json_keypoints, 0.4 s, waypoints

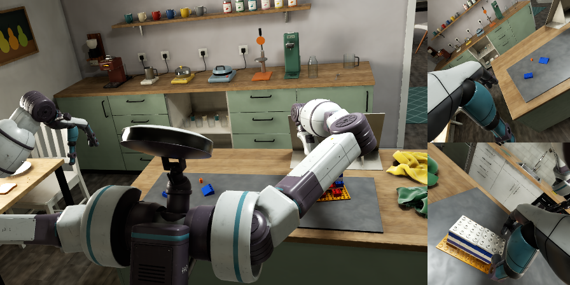R 754 -337 109, 1 0 -100, -97 -24 -1, 32, tips 23 22 137, 24 94 138, 9 54 93. L 361 459 395, 0 0 -100, -100 1 0, 119, tips 21 14 152, 30 -130 154, 6 -130 154. Base. Camera -707 -433 962, 85 31 -42, 28 -95 -13
{"right": {"points": [753.2, -337.6, 229.5, 779.3, -331.2, 109.7, 729.1, -343.4, 109.3], "thumb": [23.4, 22.3, 136.6], "index": [23.7, 94.4, 138.4], "middle": [8.5, 54.3, 92.6]}, "left": {"points": [361.1, 459.2, 514.7, 291.9, 459.5, 394.5, 430.9, 458.5, 394.9], "thumb": [21.4, 13.5, 151.9], "index": [29.9, -129.6, 153.6], "middle": [5.8, -130.1, 154.5]}, "base": [0.0, 0.0, 0.000]}

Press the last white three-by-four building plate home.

{"right": {"points": [769.1, -339.9, 243.6, 794.4, -333.7, 123.8, 745.6, -345.5, 123.4], "thumb": [23.4, 23.8, 135.5], "index": [23.7, 92.4, 137.9], "middle": [8.6, 54.3, 92.7]}, "left": {"points": [361.2, 458.7, 514.8, 291.7, 458.7, 394.8, 430.7, 458.7, 394.8]}, "base": [0.0, -0.2, 0.000]}
